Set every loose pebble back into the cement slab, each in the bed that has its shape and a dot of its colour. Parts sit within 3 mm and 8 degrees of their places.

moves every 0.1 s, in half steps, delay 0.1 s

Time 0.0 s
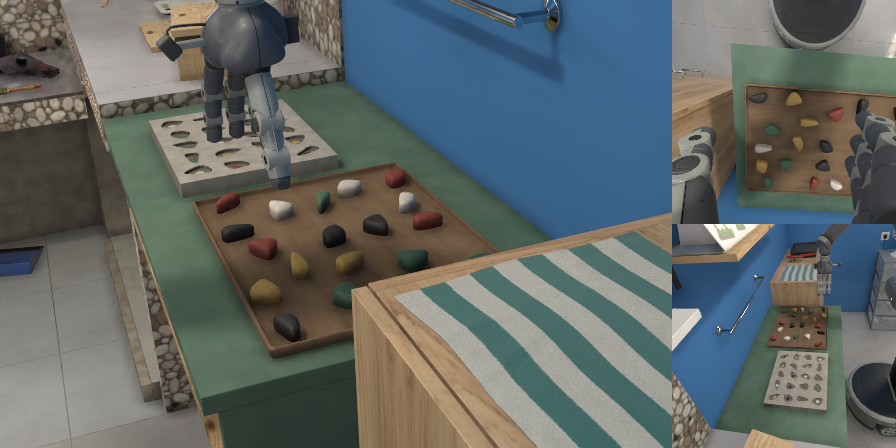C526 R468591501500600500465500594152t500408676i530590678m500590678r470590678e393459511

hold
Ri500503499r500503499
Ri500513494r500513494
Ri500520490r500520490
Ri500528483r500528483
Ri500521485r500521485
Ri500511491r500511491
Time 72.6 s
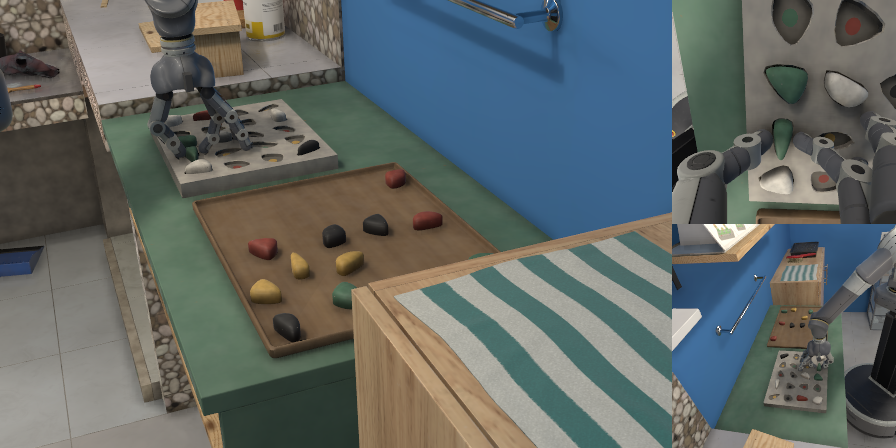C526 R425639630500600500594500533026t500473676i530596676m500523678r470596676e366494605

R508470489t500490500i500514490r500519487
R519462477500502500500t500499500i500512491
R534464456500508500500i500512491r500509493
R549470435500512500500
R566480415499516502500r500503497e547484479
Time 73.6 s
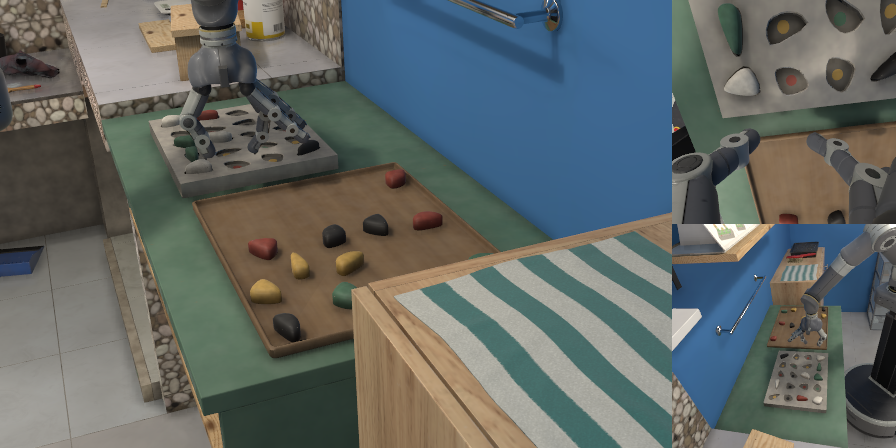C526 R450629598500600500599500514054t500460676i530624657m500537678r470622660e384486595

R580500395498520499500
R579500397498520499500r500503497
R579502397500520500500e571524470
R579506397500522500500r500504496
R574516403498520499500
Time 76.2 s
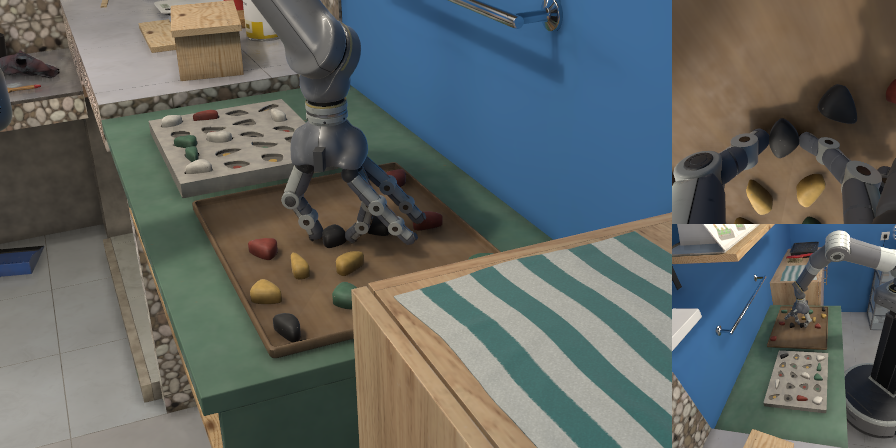C526 R490644546500600500597500476033t500471676i530625657m500528678r470620661e426505576

R500484500t500507498i500492506m500488497r500493506
R499472502t500508498i500492506m500488497r500492506e486488509
R493456513500498500500i500492506r500492506e475476514
R491446530500494500500i500492505r500492505e465464514
R483448554500486500500i500492505r500492505e456460520
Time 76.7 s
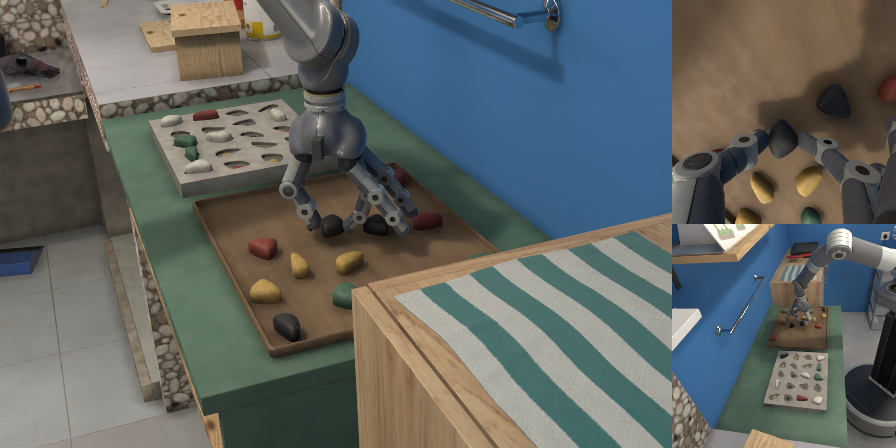C526 R489638547500600500597500477032t500471676i530614666m500526678r470613667e423502577

R472458576499476502500i500492505r500492505
R465472603499466502500i500492505r500492504
R459486618499458502500i500492505r500494503
R457494624500456500500i500492504r500496502
R457498624500456500500r500495502
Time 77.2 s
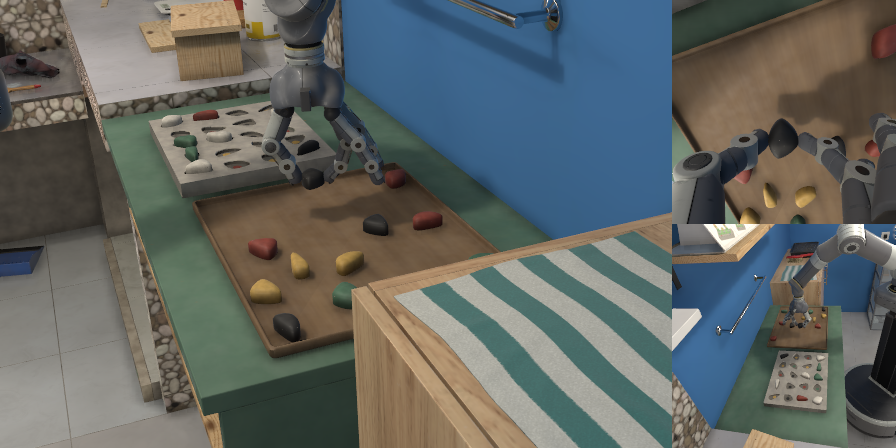C526 R482629570500600500600500503031t500471676i530601673m500526678r470600674e410493584

R459500626500456500500
R459500626500456500500i500498501
R457500624502456501500e457510536
R457500624502456501500e460514535
R457500624500456500500
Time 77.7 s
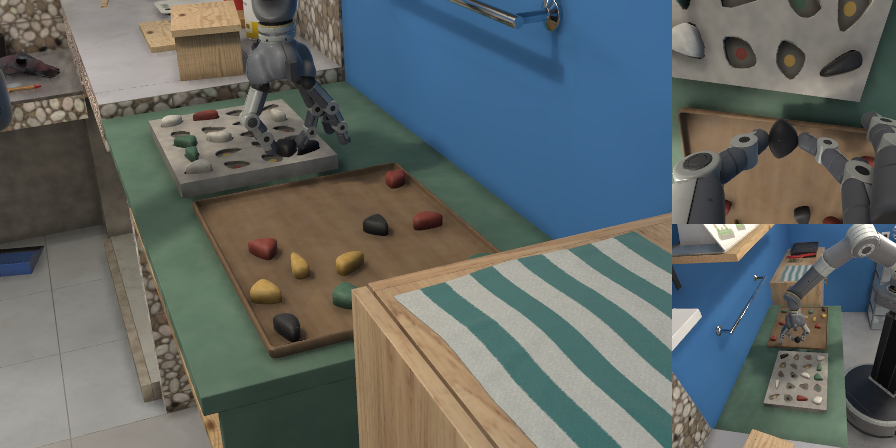C526 R470628605500600500590500544031t500471676i530595676m500526678r470595676e397493594

R457500624500456500500
R457500624500456500500
R457500624502456501500
R458500623503456500500
R460498624503456500500
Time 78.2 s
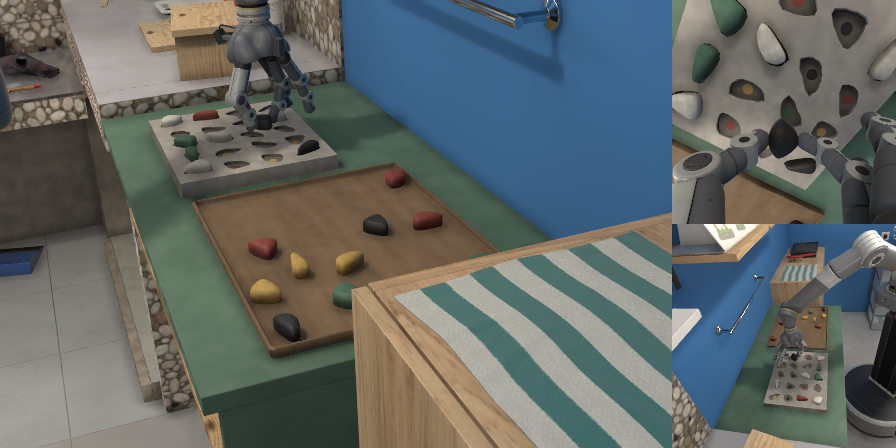C526 R458629639499600499564501577031t500471676i530595676m500526678r470595676e389500602

R457500624500456500500
R458504623500456500500
R459508618503458500500e493566527
R464510605503460500500
R472514583503468500500
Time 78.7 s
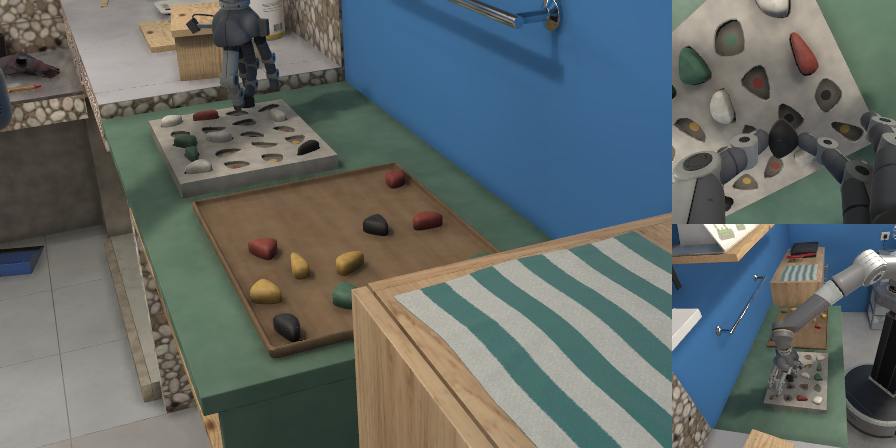C526 R446629673500600499527501596031t500471676i530595676m500526678r470595676e386515609

R480516562503476500500
R490514537502486501500
R496512519502494501500
R498518506503498500500
R499524502
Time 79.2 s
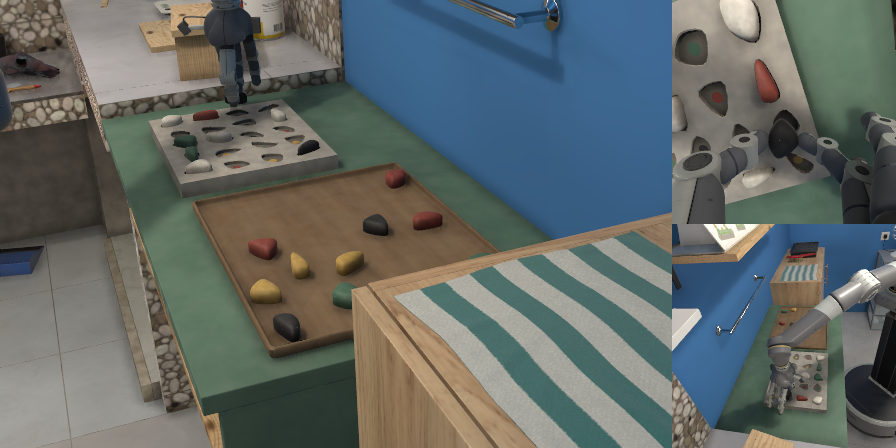C526 R441633688500600499507501600031t500471676i530595676m500526678r470595676e388530612

R500522500
R501516498
hold
hold
hold
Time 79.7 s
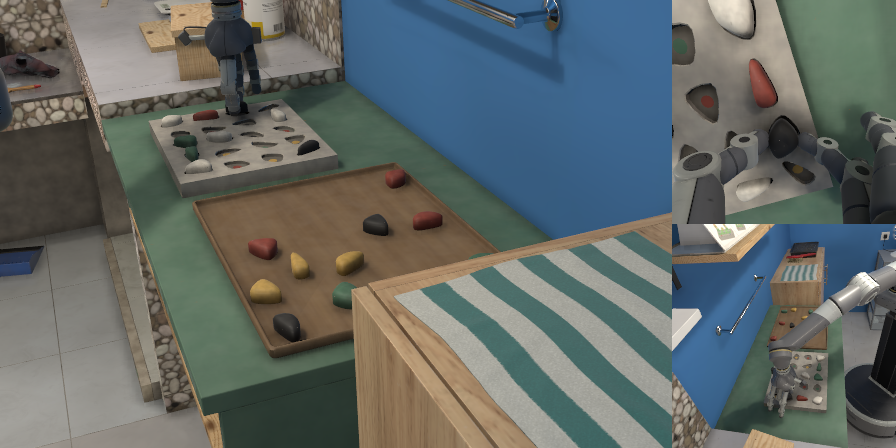C526 R441638688500600500507500600031t500471676i530595676m500526678r470595676e389532613

R500504503498502499500t500504499m500494498
R500508503498504499500t500499500m500499500
Rt500498500m500501500
R500502500500502500500t500497500m500503500
Rt500497500m500504500
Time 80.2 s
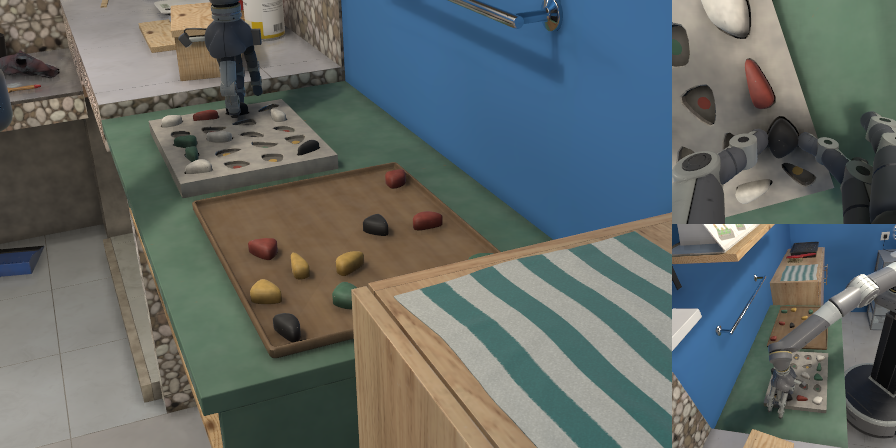C526 R441639688500600500508500600034t500469676i530595676m500526678r470595676e389534613

R500500500t500492500i500508496m500510500r500508496
R500492500t500488500i500517491m500514500r500519490
R500482497t500490500i500517490m500514500r500520488
R502470487t500496500i500516489m500506500r500516489
R504462471i500513490m500499500r500510492
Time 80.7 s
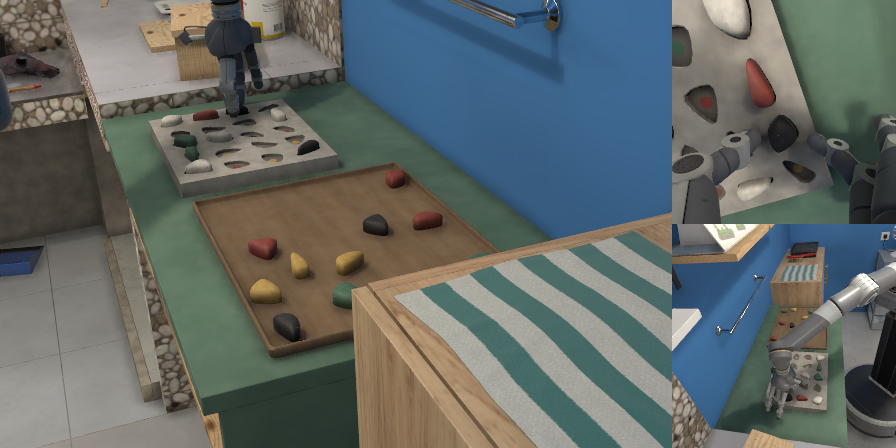C526 R441637688500600500509500600057t500459676i530609669m500540678r470613667e388532613

R508462444500498500500t500501500i500511491r500511490
R512470418500496500500r500509492
R517480394499496502500i500504497r500505496e488408472
R520488379499496502500r500505496
R521496372497494500500
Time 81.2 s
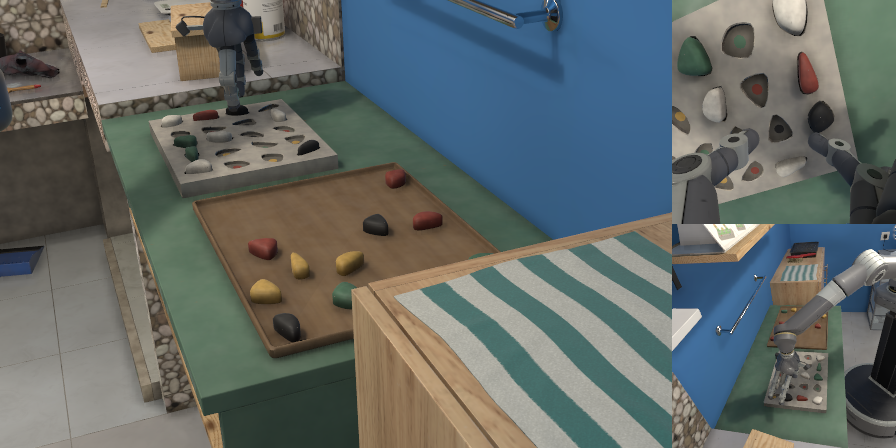C526 R444629671500600501507499600057t500459676i530624657m500539678r470621660e385510608

R520498369497494500500
R519500368497494500500
R520500366497496500500
R520500366497496500500
R520500369499494502500
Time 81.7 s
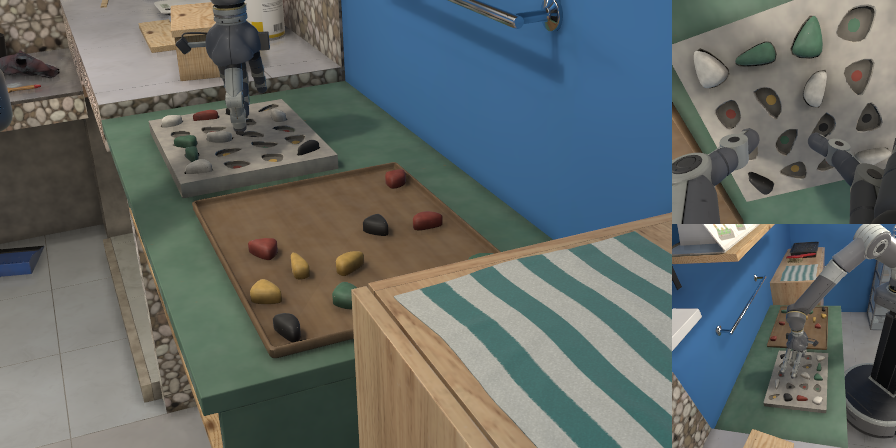C526 R449629635500600500501500600057t500459676i530625657m500539678r470623658e390490595

R520500369499494502500e532462449
R521500368498496499500
R520500369498496499500
R521498368499494502500
R521500368499494502500
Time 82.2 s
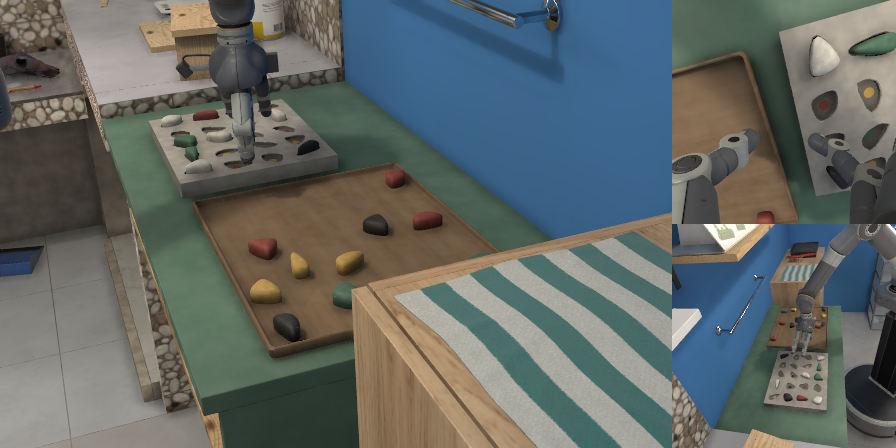C526 R455629598501600500496500600057t500459676i530625657m500539678r470623658e400479580

R521500368499496502500
R519502371498496499500
R520506369498494499500e537492435
R518514375499494502500
R517522387499496502500
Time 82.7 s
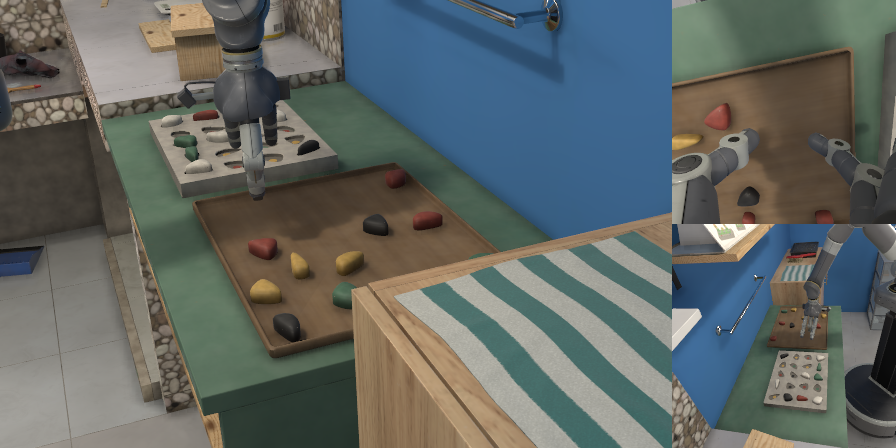C526 R461629562501600500490500600057t500459676i530625657m500539678r470623658e411474560

R514530409
R509532433500498500500
R506528457
R504520478
R501510491498500499500
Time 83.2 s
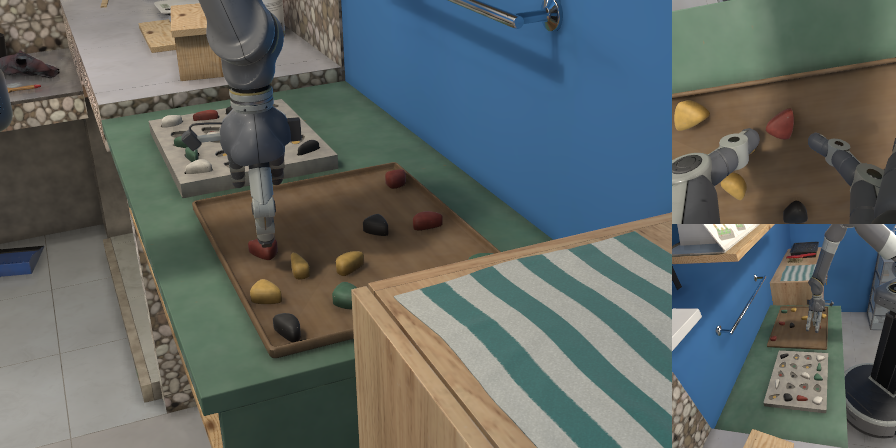C526 R464637540500600500487500599057t500459676i530625657m500539678r470623658e422478545

hold
hold
hold
R500516503t500505500m500495500
R500532503
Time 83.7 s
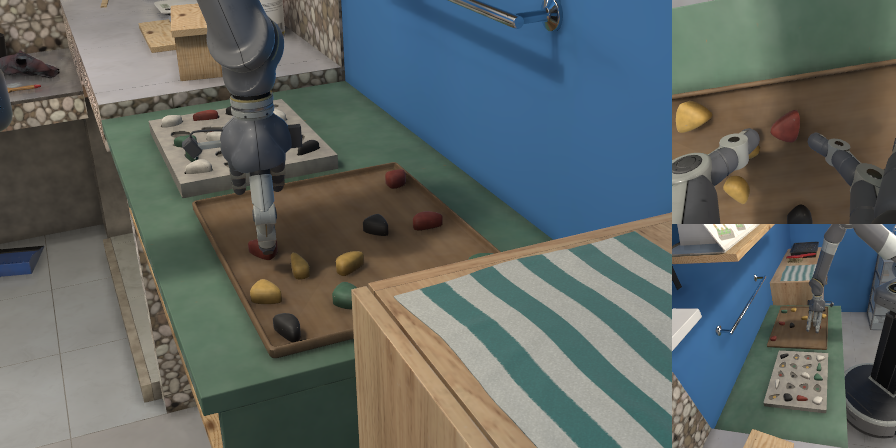C526 R465638539500600500487500599057t500459676i530625657m500539678r470623658e423479545

R500532503t500505500m500495500
R499520502t500505500m500495500
R498508499501500498500t500505500m500495500
Rt500505500m500495500
Rt500505500m500495500
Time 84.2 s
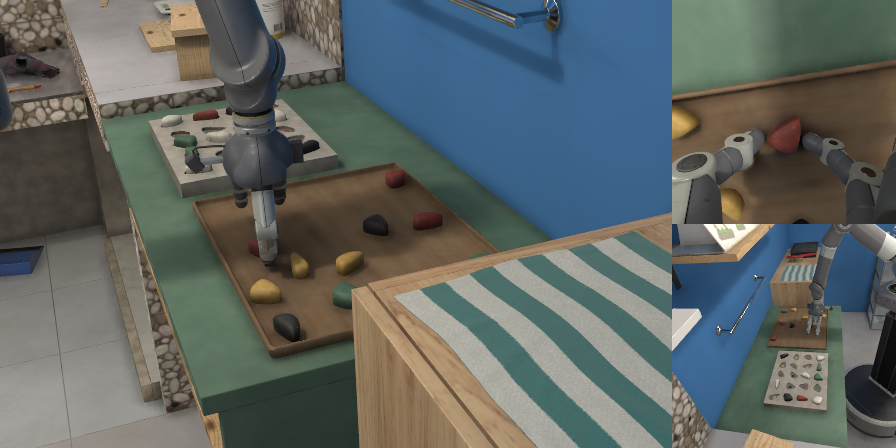C526 R464644539500600500487500599042t500466676i530625657m500531678r470623658e427483545

Rt500505500m500495500
Rt500505500m500499500
Rt500502499m500496499r500501499
R500498500t500505498i500497503m500491497r500498502
R500496500t500507498i500492507m500487496r500493505
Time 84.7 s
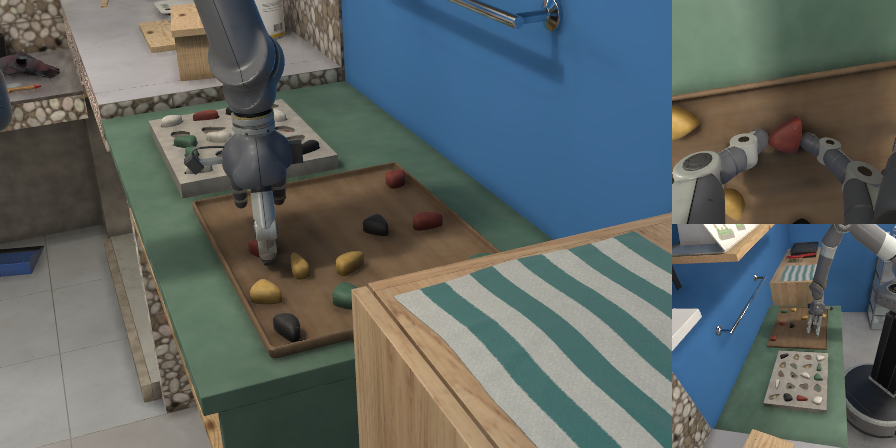C526 R464644539500600500487500599035t500470676i530625657m500528678r470623659e427483544

R500486500i500491508r500491507
R500472503i500491507r500491507
R496456512500502500500t500508498i500491506m500488497r500495503
R493446527500508500500i500493505r500498501
R484448553500522500500i500492505
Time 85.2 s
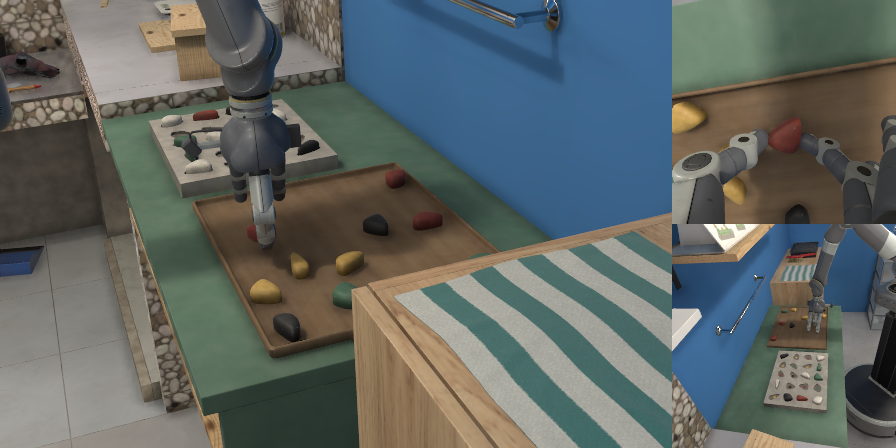C526 R464637541501600500489500599034t500470676i530611668m500527678r470607671e423479545

R478458575500538500500i500492505e443478572
R474474597499552502500e441492588
R471486609499560502500i500495503r500504497e443504592
R468494613500564500500e442510591
R467498614500568500500
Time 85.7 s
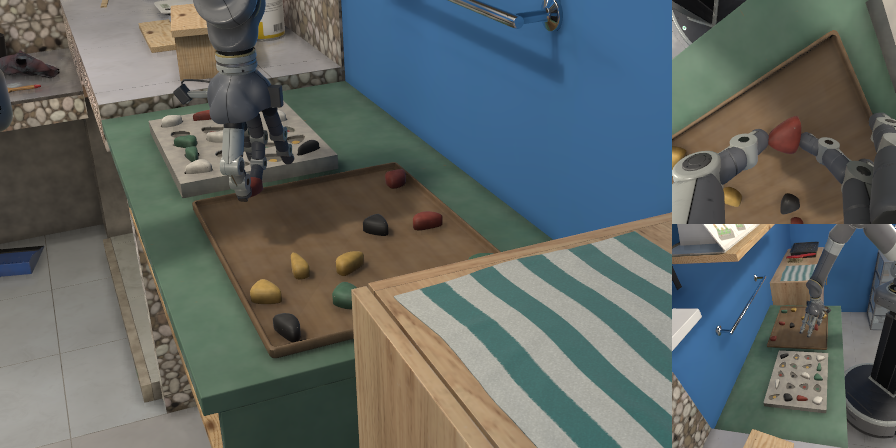C526 R457628565500600500533500595033t500470676i530602673m500527678r470603674e408474564

R468500617500568500500
R467500621500568500500
R466500623500570500500
R464500622502572501500
R467500621502570501500
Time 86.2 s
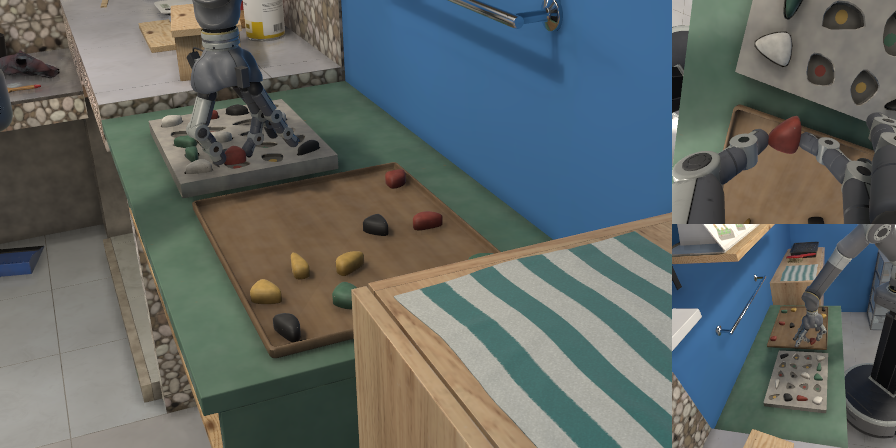C526 R448628598500600499584500554033t500470676i530601674m500527678r470601674e389481588

R467500621500570500500e421552569
R466500623501570498500
R466502623501570498500
R468502620500570500500
R468502620501570498500
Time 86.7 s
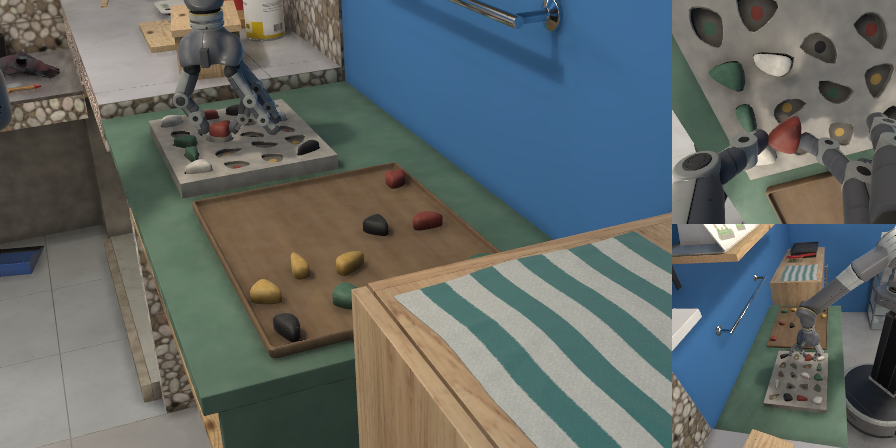C526 R438628631500600499599500489033t500470676i530601674m500527678r470601674e368495605

R468506617503568500500
R468510610503566500500
R476514589503556500500
R482518566503544500500
R490516542503528500500
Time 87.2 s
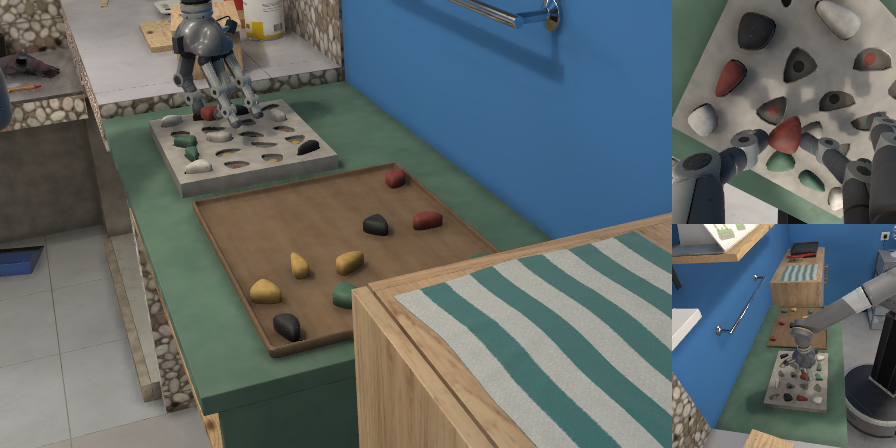C526 R430631660500600499576500435033t500470676i530601674m500527678r470601674e356513615

R494510523500514500500e494528508
R499514509
R500522503503502500500
R501524498
R502518497
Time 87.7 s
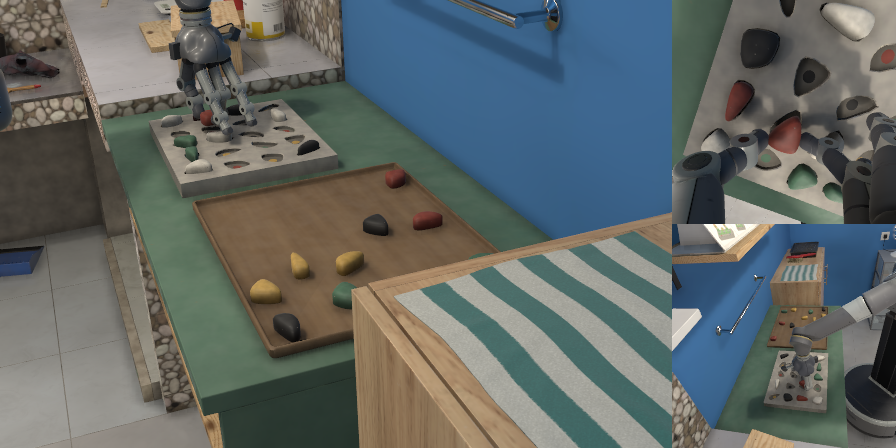C526 R429636665500600500569500427033t500470676i530601674m500527678r470601674e355521617

R501508498
R500502500
hold
hold
R500504500t500505499m500492498r500504497
R500508500t500501500m500498500r500501499
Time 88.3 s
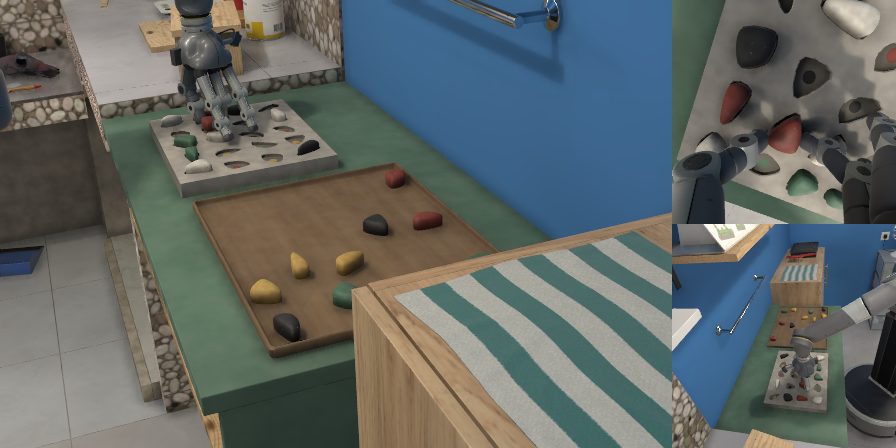C526 R429638664500600500569500427034t500470676i530601674m500527678r470601674e356522617

Rt500499500m500501500r500501500
R501502498t500498500m500502500
Rt500496500m500503500
R500500500t500495500i500503498m500506500r500505497
R498494499t500490500i500513492m500511500r500513491
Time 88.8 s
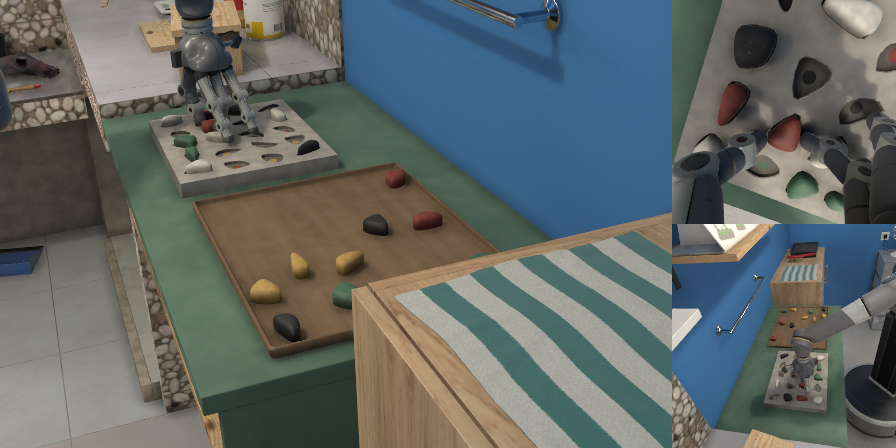C526 R429639664500600500569500427038t500467676i530601674m500529678r470601674e356523617

R501484498t500493500i500514491m500511500r500516489
R509470494t500496500i500513491m500505500r500511492
R521460485i500509493m500500499r500511492
R537464470498502499500i500509492m500498500r500508493
R552470459500504500500i500508493r500507494
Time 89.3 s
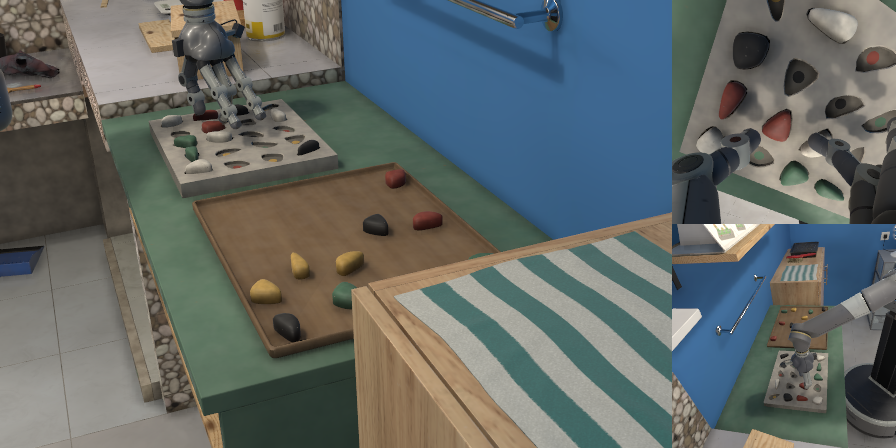C526 R432632662500600500569500427055t500460676i530618663m500538678r470619662e357519616

R569482446500506500500r500504496
R582488438501506498500e551494495
R587496434501506498500
R585500433501506498500r500501499
R585500433500506500500
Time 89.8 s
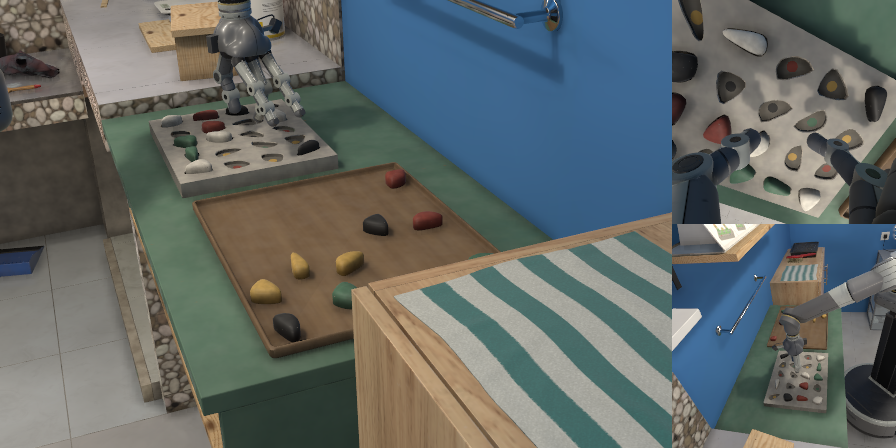C526 R453629646501600501565500424054t500460676i530624657m500538678r470624657e368515614

R585500433500506500500
R584500435501506498500
R584500435500506497500e559510483
R585498433500506497500e560514482
R585500433501506498500e564512477
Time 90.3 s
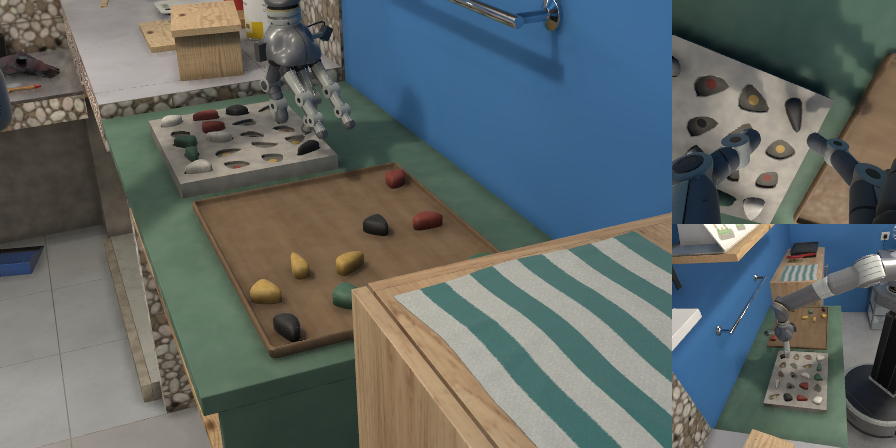C526 R476629628502600501560500420054t500460676i530624657m500537678r470624657e386516610

R584500435501506498500e566514473
R584500435501506498500e567516469
R584502435502506497500e566518466
R584506435502506497500
R580514437501506498500
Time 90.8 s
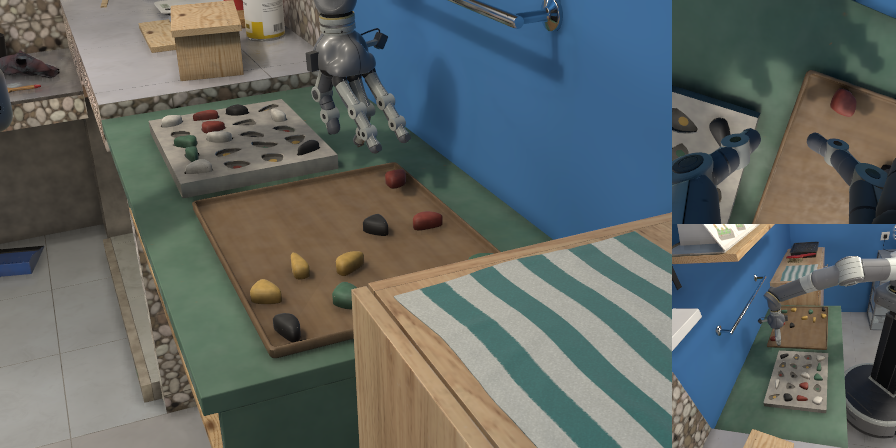C526 R500629610503600502556500417054t500460676i530624657m500537678r470624657e405520602

R571524443501504498500
R557530455502504497500
R541532468
R526526481500502497500
R513520492
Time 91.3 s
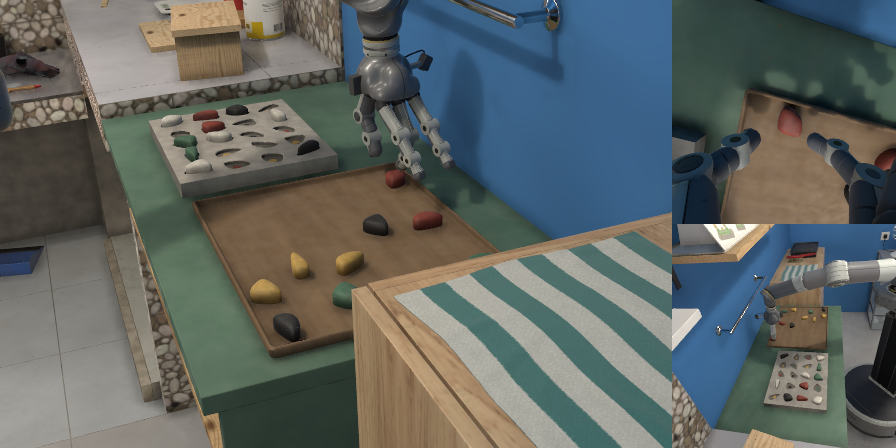C526 R515636597504600503553500415054t500460676i530624657m500537678r470624657e421529592

R504510498
hold
R500498500
hold
R500502500t500504500m500496500
R498516499500502500500t500505500m500495500
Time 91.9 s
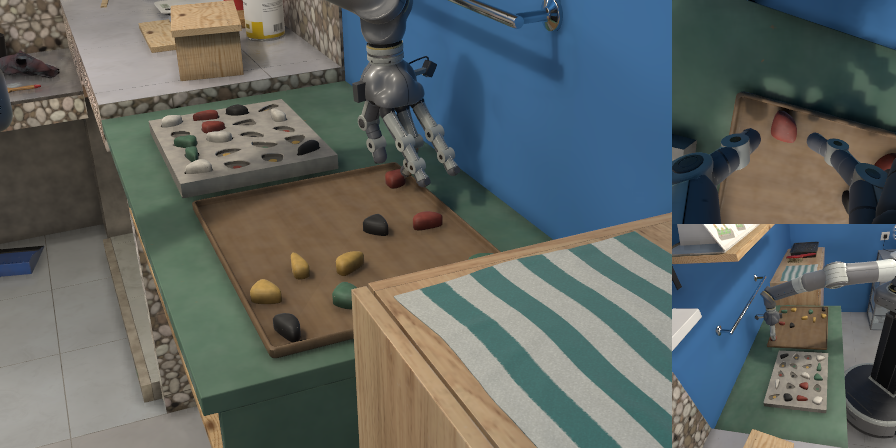C526 R517638597504600502553500415054t500460676i530624657m500537678r470624657e422531591

R498532499502504501500t500505500m500495500
R500532500t500505500m500495500
R501520498501502498500t500505500m500495500
R498508499t500505500m500495500
Rt500505500m500495500
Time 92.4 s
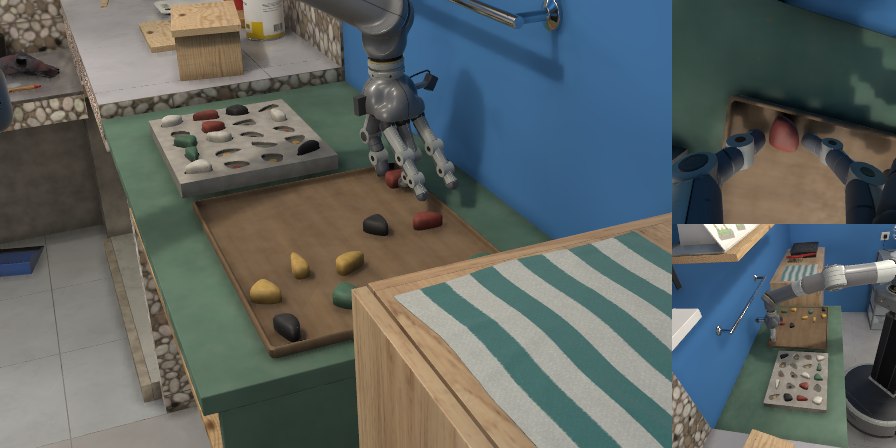C526 R517644597504600503551500414040t500467676i530624657m500530678r470624657e423535590

Rt500505500m500495500
Rt500505500m500495500
Rt500502499m500497499r500500501
Rt500504498i500496504m500492497r500497503
R503498500t500507498i500493506m500488496r500493506
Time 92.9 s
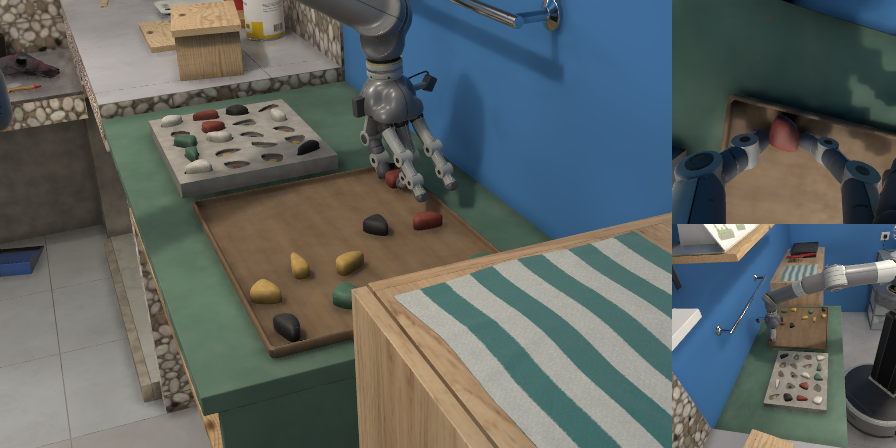C526 R516644597505600503551500414032t500471676i530624657m500527679r470625657e423535591

R500494500t500508498i500493506r500493506
R500484500i500492506m500488497r500492506
R499472502i500492506r500492506
R492458501500496500500i500492506r500492506e489474509
R479448505499492502500i500492505m500488496r500492505e474462516
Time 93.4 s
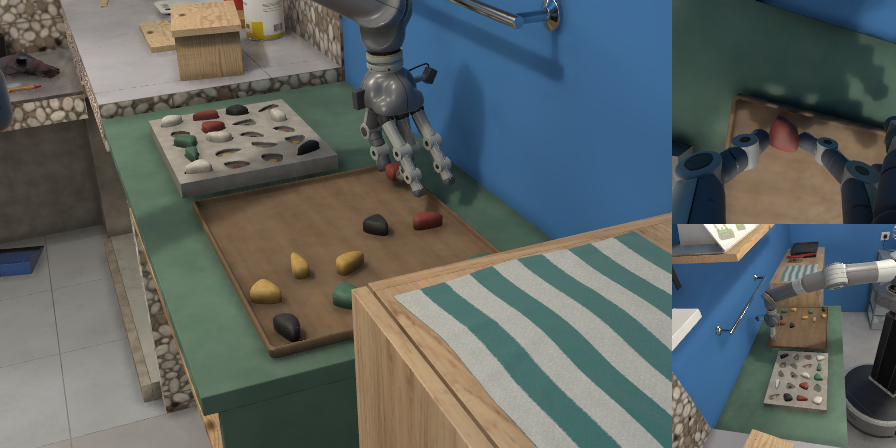C526 R516640597505600503551500414031t500472676i530613666m500526678r470613666e423532591

R462446512499478502500i500492505r500492505
R445456515500464500500i500493504r500492505
R432472520500448500500i500493504r500492505
R419486523499438502500
R414494524499434502500i500495502
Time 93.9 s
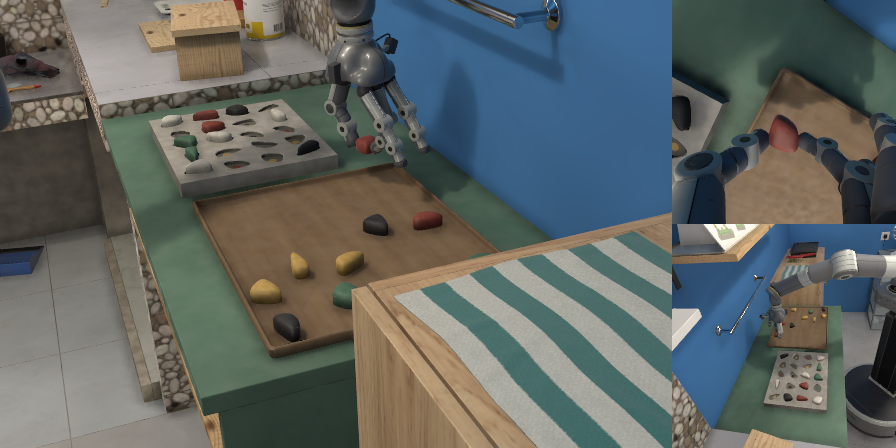C526 R503629601504600505576500435031t500471676i530602673m500525678r470601674e413517595

R414498524499432502500
R414498524499432502500i500497501e458450504
R415498525499434502500i500496502
R415500525499434502500
R415500525499434502500
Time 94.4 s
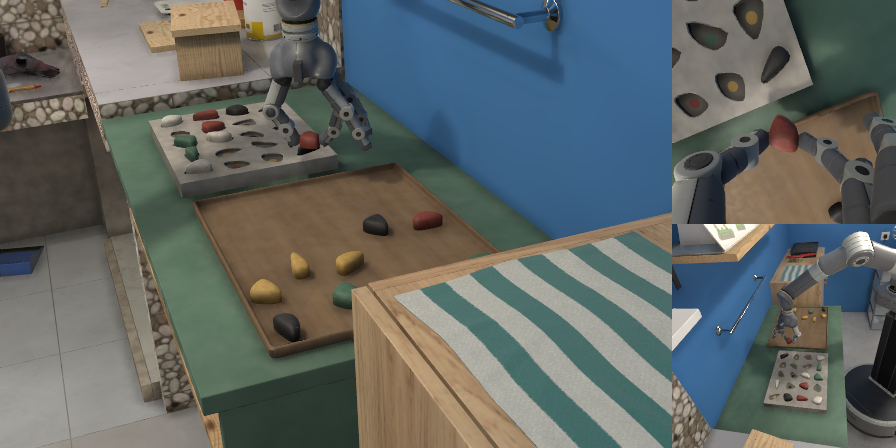C526 R479629607501600506600500494031t500471676i530596676m500525678r470599675e401501597

R414500524499432502500
R416502524499434502500
R419508523499436502500
R429512520499442502500e477480498
R444514516499452502500e483490500
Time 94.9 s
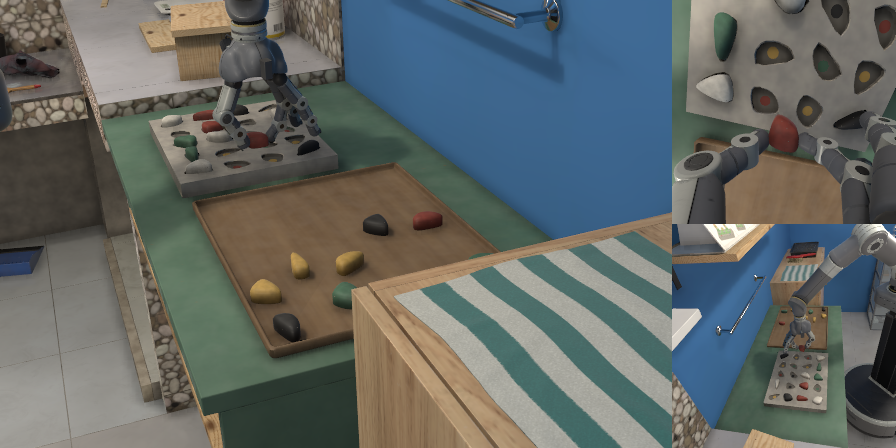C526 R456630614497600504584500555031t500471676i530594677m500525678r470599675e392490594

R456516513500464500500e492496501
R474514509500478500500
R488510503499490502500
R494518501
R498524499
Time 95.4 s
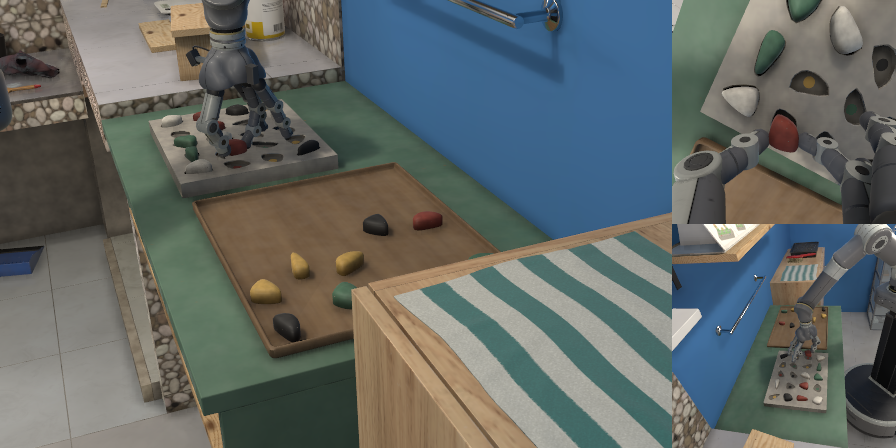C526 R447634616496600503568500574031t500471676i530594677m500525678r470599675e390489594

R501522498
R500514500
R500506500
hold
R500500500
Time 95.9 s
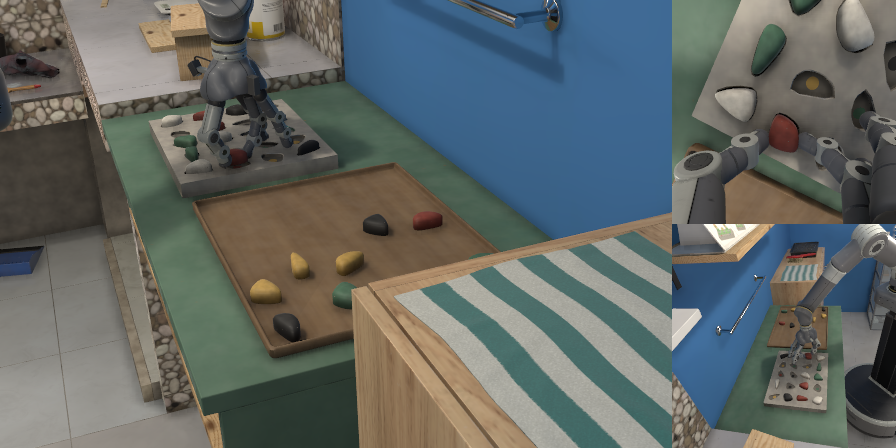C526 R447638616496600503568501573031t500471676i530594677m500525678r470599675e392492595

hold
R500500500501498498500t500506498m500491497
R502504501503496500500t500502499m500497499
R502508501502496501500t500499500m500501500
R503506500500496500500t500498500m500502500
Rt500497500m500503500
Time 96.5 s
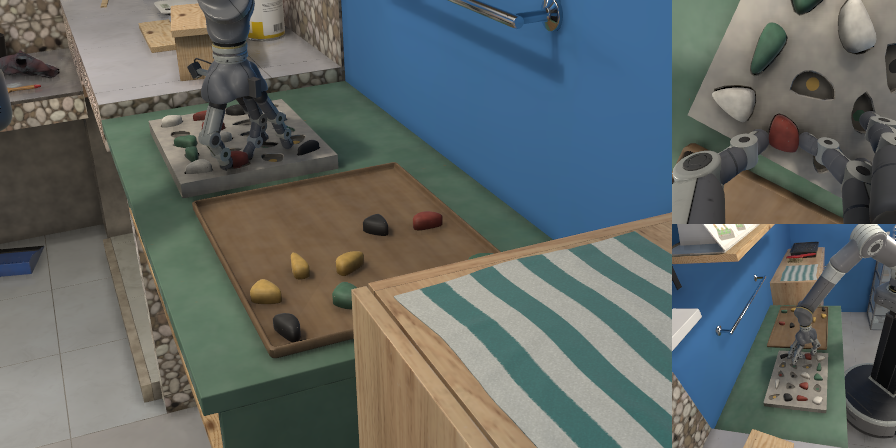C526 R448639616496600504566500575033t500470676i530594677m500527678r470599675e393492595

Rt500495500m500504500
R500500500t500487500i500515492m500513500r500512492
R500494500t500485500i500522487m500514500r500515491
R500484497i500522486m500513500r500516490
R501470488t500496500i500516489m500504500r500514490
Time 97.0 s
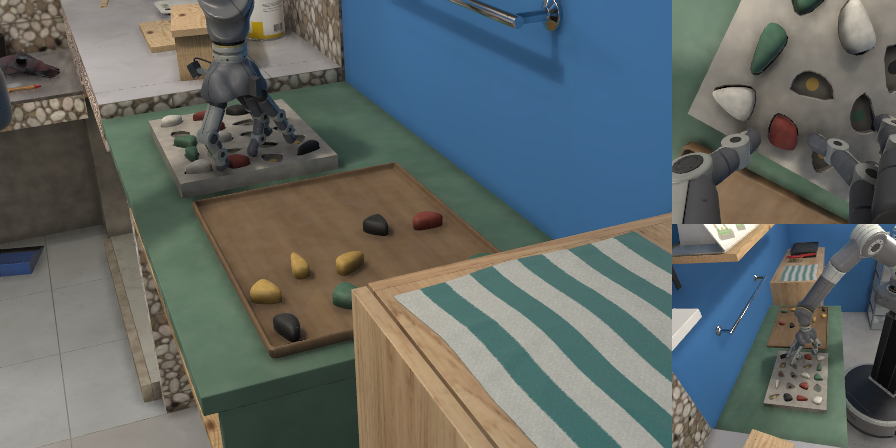C526 R448638616496600504566500576057t500459676i530610668m500540678r470612668e393492595

R503462475500498500500t500501500i500510492m500499500r500508494
R508464454500492500500i500506495m500497500r500505495
R511470434500486500500r500504496
R513480416500480500500r500504496
R515490400498476499500i500501499
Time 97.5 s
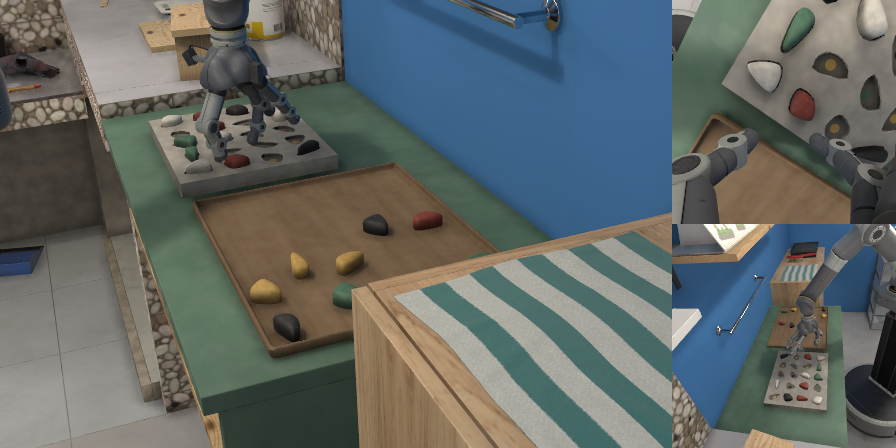C526 R450629605496600504560499580059t500458676i530624658m500540678r470622659e393483588

R517496394498476499500e531478453
R516500396498476499500
R516500396498476499500
R515500393497476500500
R517500394498476499500
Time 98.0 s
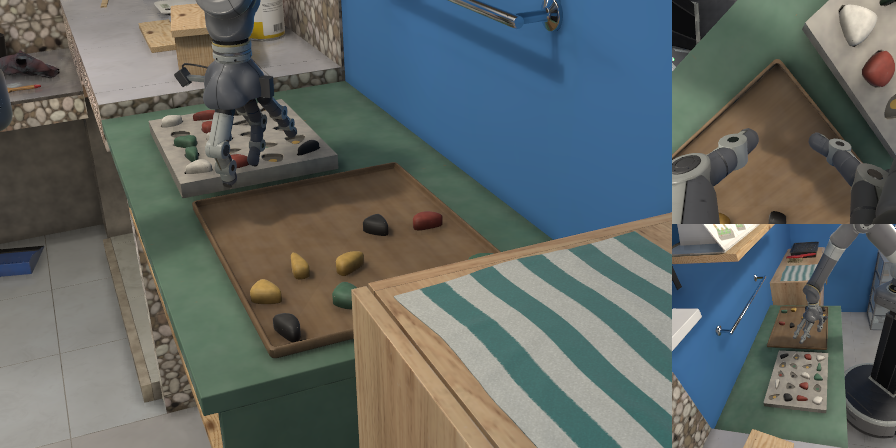C526 R454629576497600503539499592059t500458676i530624657m500540678r470624657e403476573

R517500394498476499500
R515498393498476499500
R515500393498476499500
R516500396498476499500
R518500397498476499500
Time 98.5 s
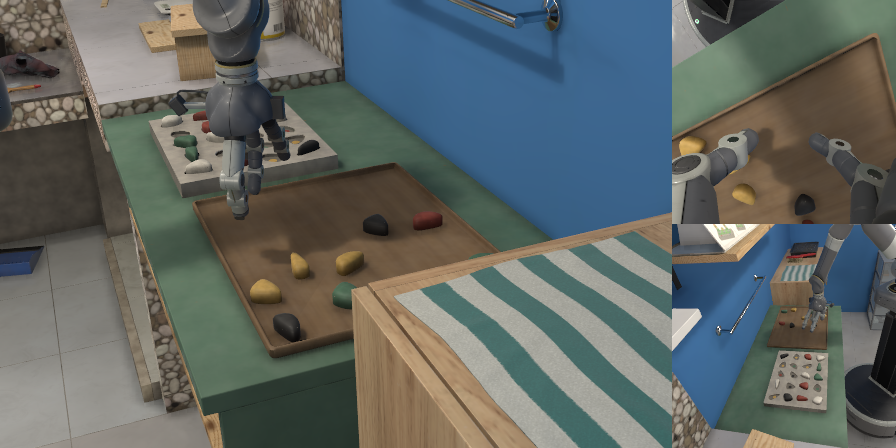C526 R459629546498600501516499599059t500458676i530624657m500540678r470625657e413473555

R516502396500476500500e525500434
R514506394501476498500e526504433
R515516400500478497500e529510432
R515524410500478497500
R511530429498482499500
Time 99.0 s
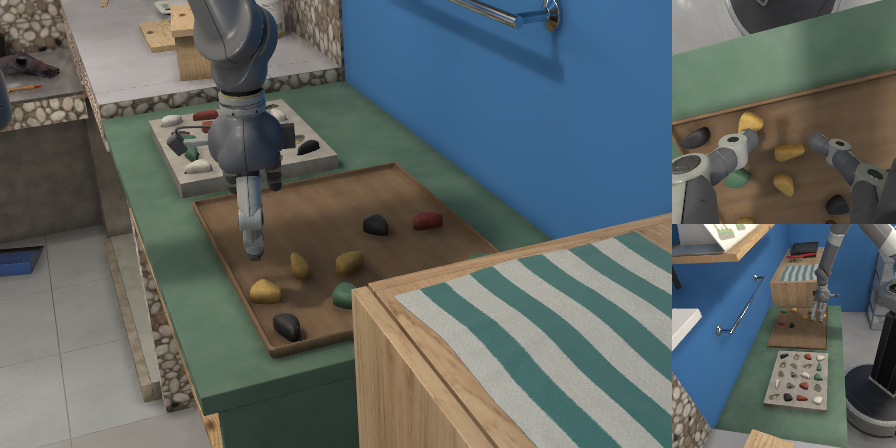C526 R463631518499600501493499600059t500458676i530624657m500540678r470625657e421474535

R506532447498488499500
R505526469498492499500
R502518484
R500510493
hold
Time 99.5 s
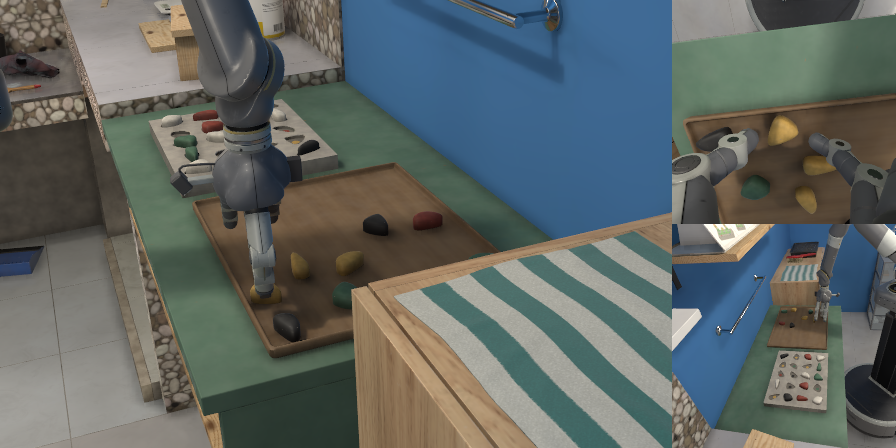C526 R465638508499600500483500599059t500458676i530624657m500540678r470625657e427479525

hold
hold
R502516501501502498500t500505500m500495500
R503530502501504498500
R502528501m500495500
R500518500t500505500m500495500
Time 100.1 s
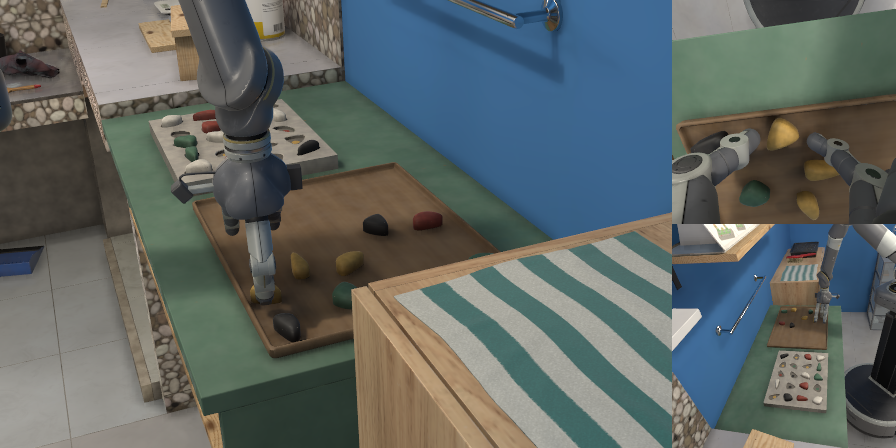C526 R465642508500600501485499599053t500461676i530624657m500537678r470625657e429482523

R500508500t500505500m500495500
Rm500495500
Rt500505500m500495500
Rt500505500m500495500
Rm500495500
